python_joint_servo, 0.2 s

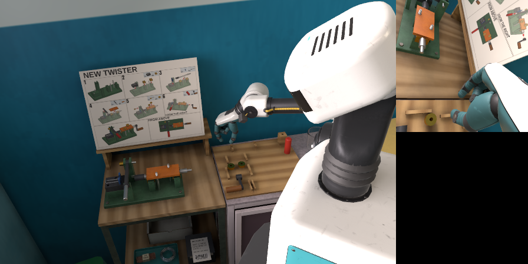R joints -12 75 102 71 -44 3, 432 -502 153, 0 0 -100, 99 16 0, 12, tips 15 28 125, 15 66 125, 6 43 74, -10 40 66, -21 40 59. Torso joints 461. Base. Camera -26 368 911, 45 -67 -59, -86 -51 -7
arm.servo_j([-0.211, 1.312, 1.781, 1.231, -0.774, 0.059])
arm.gripper.move(0.012)
arm.move_thumb(0.015, 0.028, 0.125)
arm.move_index(0.015, 0.066, 0.125)
arm.move_middle(0.006, 0.043, 0.074)
arm.move_ring(-0.010, 0.040, 0.066)
arm.move_little(-0.021, 0.040, 0.059)
torso.move(0.461)
base.move(0.000, 0.000, 0.000)

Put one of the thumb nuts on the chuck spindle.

arm.servo_j([-0.208, 1.309, 1.779, 1.231, -0.778, 0.057])
arm.move_index(0.015, 0.065, 0.125)
arm.move_middle(0.006, 0.044, 0.074)
base.move(-0.003, 0.003, -0.037)
